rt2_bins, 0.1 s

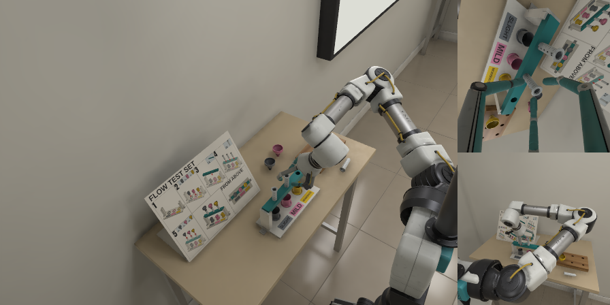R 486 -120 174, 54 -13 -83, 82 -14 55, 42, tips 0 -27 200, 24 13 200, -24 14 200. Base. Camera 107 629 1133, 47 -54 -69, -82 -57 -11

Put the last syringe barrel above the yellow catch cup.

0 124 119 134 126 131 125 194 128 128 128 128 128 128 128 128 128 128 128 128
